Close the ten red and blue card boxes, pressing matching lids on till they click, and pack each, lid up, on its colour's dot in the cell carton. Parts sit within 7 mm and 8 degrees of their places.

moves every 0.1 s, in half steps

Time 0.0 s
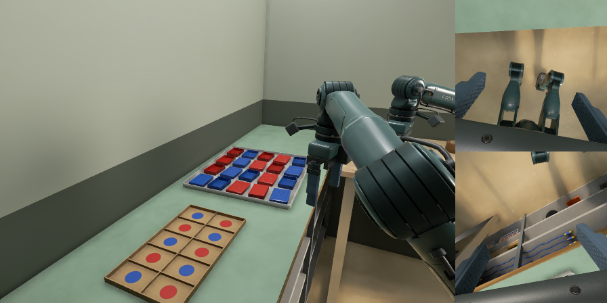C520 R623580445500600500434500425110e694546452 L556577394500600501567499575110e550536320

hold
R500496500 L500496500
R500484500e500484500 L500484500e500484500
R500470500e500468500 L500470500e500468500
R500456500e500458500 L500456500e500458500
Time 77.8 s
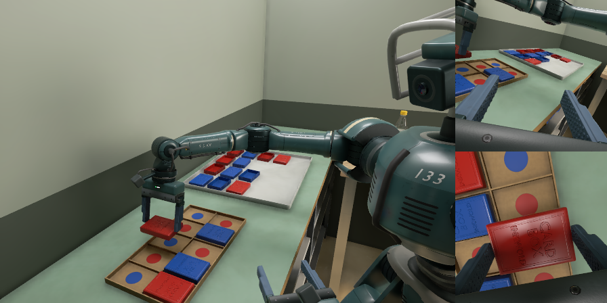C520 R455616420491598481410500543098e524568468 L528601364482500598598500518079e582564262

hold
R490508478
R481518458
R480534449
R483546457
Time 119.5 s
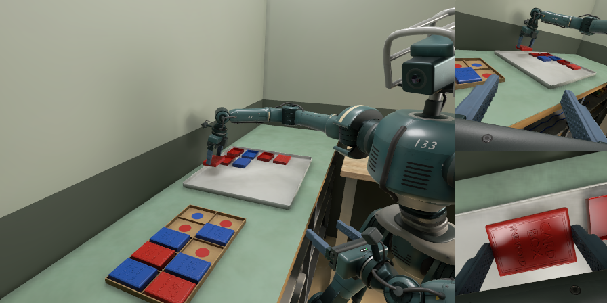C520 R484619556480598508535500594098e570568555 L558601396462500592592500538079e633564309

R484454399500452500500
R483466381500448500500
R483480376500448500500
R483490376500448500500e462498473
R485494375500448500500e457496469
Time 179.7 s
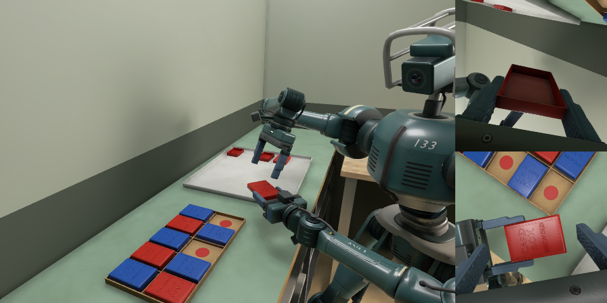C520 R528586447465593486462500592110e542557526 L529602445462500592408499462067e601601338

hold
hold
R500526500
R501550502
R500562504500502500500
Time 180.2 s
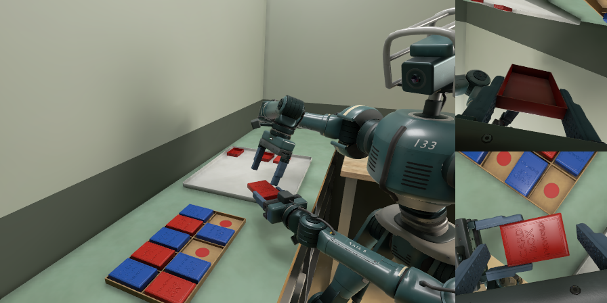C520 R528593447465593486462500593110e543559527 L530602445462500592408500462067e601601338

R501560502
R500548500
R500530500
R501514502
hold
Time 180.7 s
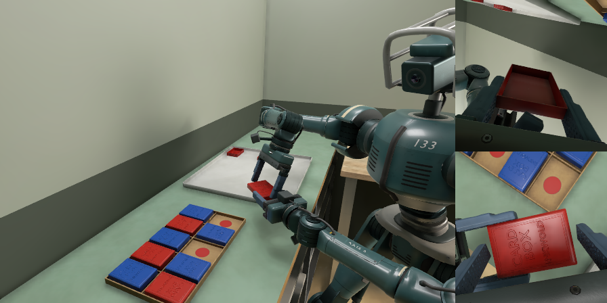C520 R528602448465593486463500593110e543564528 L530602445462500592408500462067e601601338

R500500500
hold
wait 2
R500500500500500500477
hold
hold
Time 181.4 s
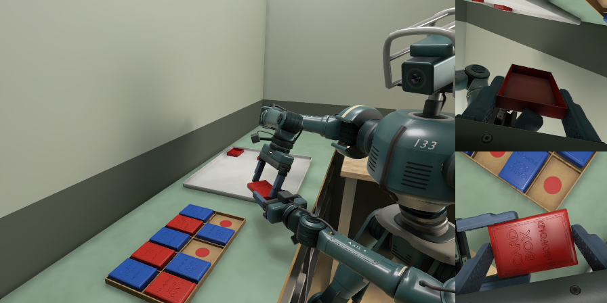C520 R528602447465593486463500593098e543564528 L530602445462500592408500462067e601601338

hold
hold
hold
L500500500500500500518
hold
hold
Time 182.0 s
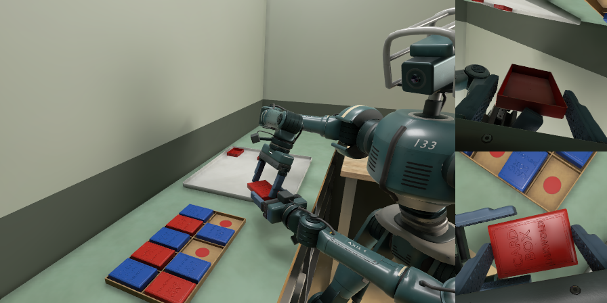C520 R528602447465593487463500593098e543564528 L529602445462500592408500462084e601601338

hold
R500488500e501488502 L505500488
R500470500 L513500470
R496458514500504500500 L522500446
R490454540499508503500 L530500423
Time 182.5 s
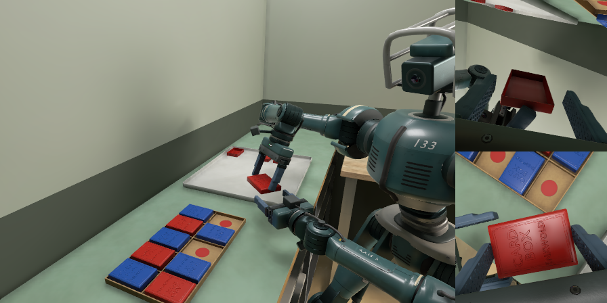C520 R528595450465593487465500593098e544561529 L533602436461500592408500461085e606601333

R484462573499512503500 L541500406
R479478601502514503500 L546498391
R475490618502518503500 L549500385
R478496623502518503500 L547500388
R480502626503518505500 L542500400e580482462
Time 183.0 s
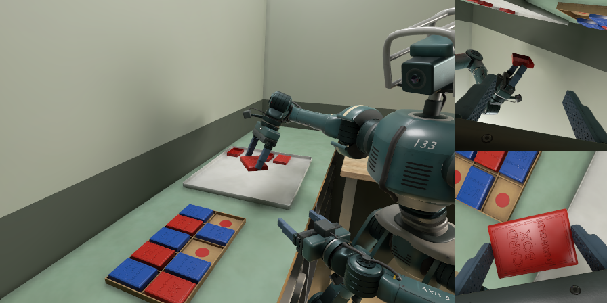C520 R523591476461592492477498597098e561563549 L544602409461500592408500461085e629600318

R482504625503518505500 L534500418
R484506626505518504500 L525498440
R486508625505518504500 L516500459
R489510626502520503500e593512535 L509500476
R493512626502520503500e588514526
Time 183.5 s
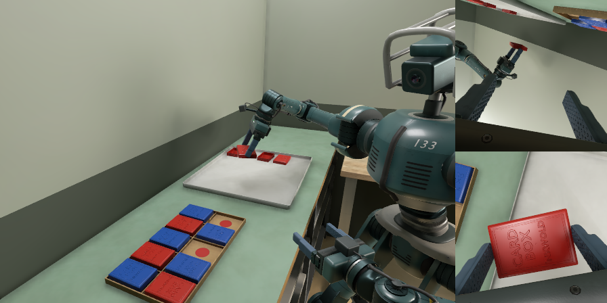C520 R519593510457590502494495600098e589566564 L551602394462500592408500462085e641597313

R495512625505518504500e583514517 Le501502502
R496514627505518504500e579510513
R498516626503518505500e570508506
R500518626504518502500e562508504
R503518627505518504500e553506500
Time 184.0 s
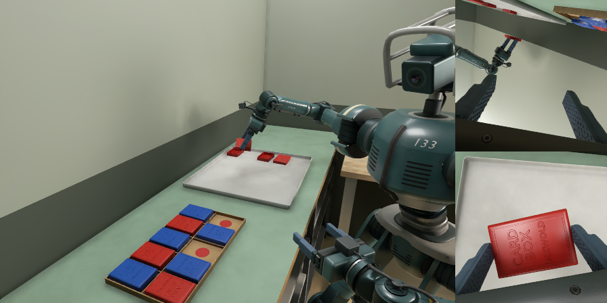C520 R518597544455588512511493599098e609569566 L551601394462500592408500462085e641597313

R503520627505518504500e546504499
R506522623505518504500e529504498
R506524623504520502500e522506499
R507524625504520502500e515504498
R507528625506518503500e511504499
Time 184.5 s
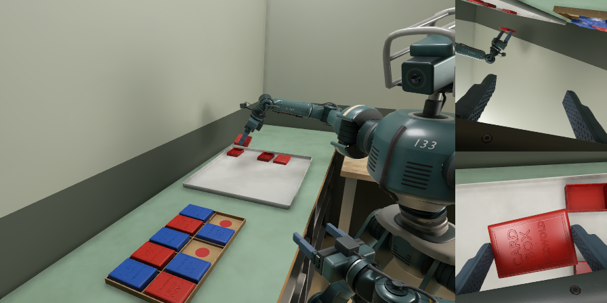C520 R519604582455586523530490595098e617570566 L551601394462500592408500462085e641597313

R507528618506518503500
R507528609504516502500
R505524594504514502500
R504520576504512502500e487506501
R502514556504510502500
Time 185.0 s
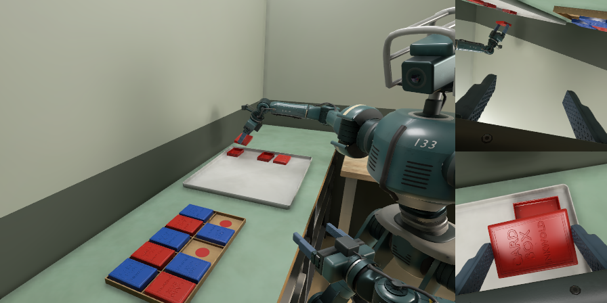C520 R521610607457585531542488590098e615570566 L551602394462500592408500462085e641597313

R500510537
R500506521502504499500
R500502509500502500500
hold
hold
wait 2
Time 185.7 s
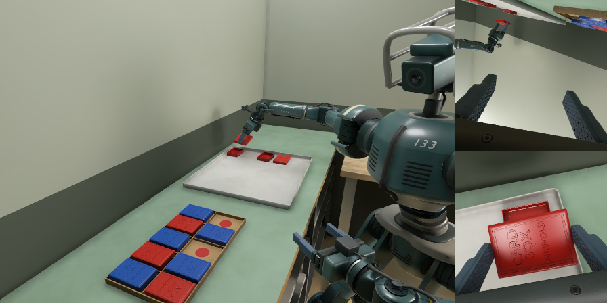C520 R521612613458584533545488588098e614571566 L551602394462500592408500462085e641597313

hold
R499500498
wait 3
R462530515
R433558529
R448562522
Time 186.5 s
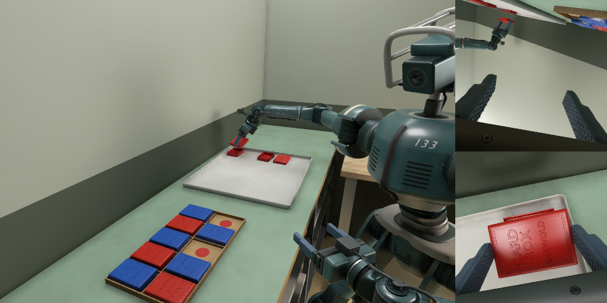C520 R514619615458585533545488589098e605571566 L551602394462500592408500462085e641597313

R483552507
R500536500e499508498
R501522502e497510499
R498510505
R498502508
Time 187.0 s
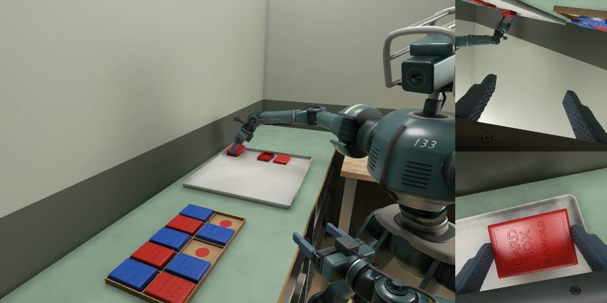C520 R511627617458584533545488589098e601572566 L551601394462500592408500462085e641597313

R497502511
R494502515498500497500
R495506512490500494500
R498510505482500489500
R499514503477500488500
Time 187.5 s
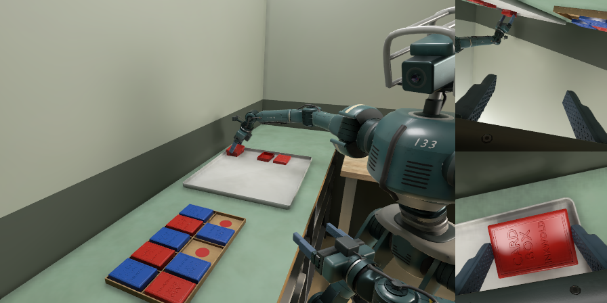C520 R511629620462588527544492589098e594571565 L551602394462500592408500462085e641597313

R498512501479500487500
R498508501486500492500
R500504500
hold
hold
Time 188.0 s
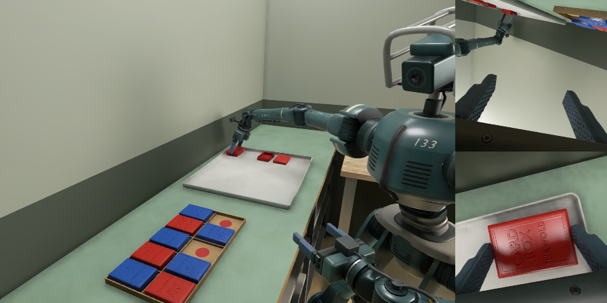C520 R510631620467593517544500590098e585570562 L551601394462500592408500462085e641597313

hold
R500508500
R501514502
R501516502
R500516500
